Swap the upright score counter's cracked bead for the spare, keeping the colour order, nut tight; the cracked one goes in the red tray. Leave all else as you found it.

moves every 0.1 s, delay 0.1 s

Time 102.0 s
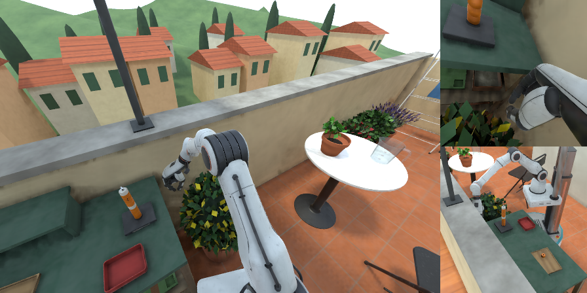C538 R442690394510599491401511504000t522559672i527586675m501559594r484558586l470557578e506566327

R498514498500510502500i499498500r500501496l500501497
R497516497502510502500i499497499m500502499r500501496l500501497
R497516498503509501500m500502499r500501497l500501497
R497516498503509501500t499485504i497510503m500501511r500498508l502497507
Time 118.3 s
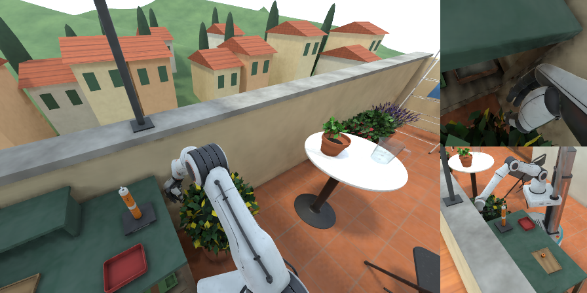C538 R438720395526595486414530541022t521545677i534588678m509588678r483557594l468555585e494580331

R498506503499500497500
R498508503498499496500
R499508502498499496500
R498508503499499497500
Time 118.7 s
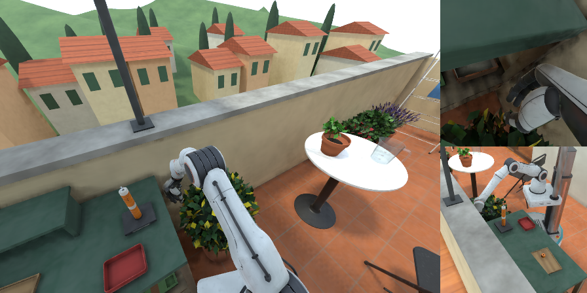C538 R438722396530594484415534540022t521545677i534588678m509588678r483557594l468555585e492584332

R498508503499499497500
R498507503499500496500
R499506502499500497500
R500504501
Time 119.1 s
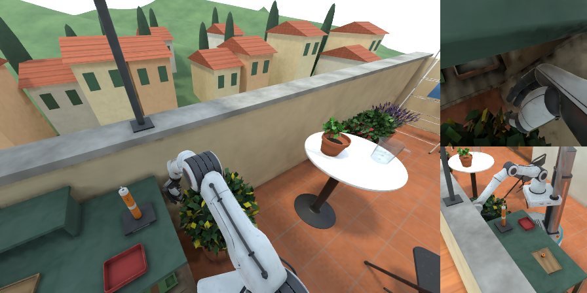C538 R437726398535592482416539538022t521545677i534588678m509588678r483557594l468555585e490590333

hold
R501499500500500500500
hold
hold
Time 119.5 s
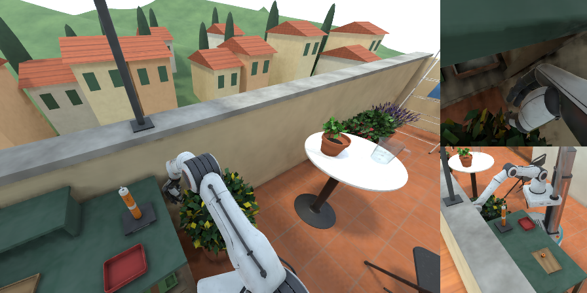C538 R437727398537591482417541538022t521545677i534588678m509588678r483557594l468555585e489593334

R503501500500497497500
R505503500499495494500
R506505500498495493500
R506504501499495493500
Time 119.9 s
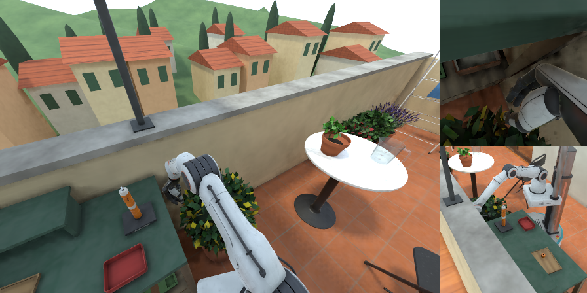C538 R438728398541589482418545535022t521545677i534588678m509588678r483557594l468555585e488595334

R506504501498496494500
R505503500498498495500
R505504500497500495500
R504504499495502496500
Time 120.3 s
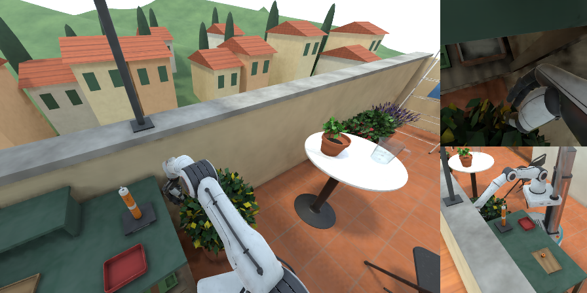C538 R441730399550585482420553529022t521545677i534588678m509589678r483557594l468555585e487601335

R505504499495502497500
R504503498495502497500m500498499
R503501498m500497499
Rm500496499
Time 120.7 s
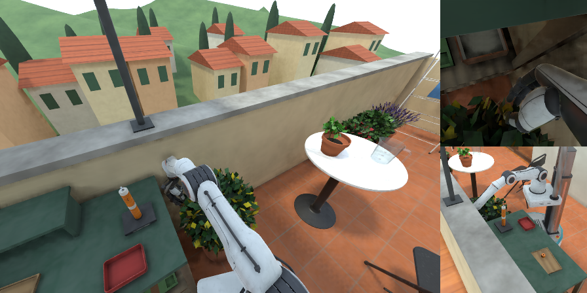C538 R442731399554581475424559527023t521545677i534588678m509591679r483557594l468555585e486609337

R503501497
Rm501495499
hold
R503503498m500494499
R503504498m500494499
R504504498500501499500l502500500
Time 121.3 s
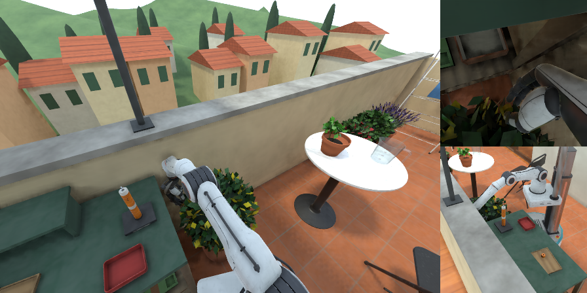C538 R442732399554581475424559527022t521545677i534588678m509589678r483557594l468555585e486609337

R506504498500502499500
hold
Rm499497500
hold
